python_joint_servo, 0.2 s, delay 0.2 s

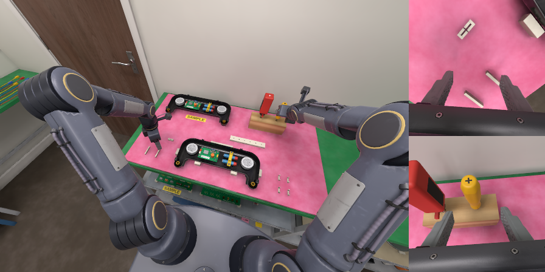R joints -19 38 -21 91 -38 11 33, 668 -197 192, 71 0 -71, 0 -100 0, 69. L joints 26 28 2 104 -29 43 -56, 417 384 64, 0 0 -100, -78 -62 0, 69. Torso joints 529. Base. Camera 44 22 715, 58 17 -80, 29 -96 0
right.servo_j([-0.325, 0.663, -0.363, 1.585, -0.661, 0.184, 0.584])
right.gripper.move(0.069)
left.servo_j([0.462, 0.490, 0.042, 1.816, -0.502, 0.750, -0.970])
left.gripper.move(0.069)
torso.move(0.529)
base.move(0.000, 0.000, 0.000)

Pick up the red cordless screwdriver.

right.servo_j([-0.509, 0.699, -0.405, 1.494, -0.628, 0.329, 0.671])
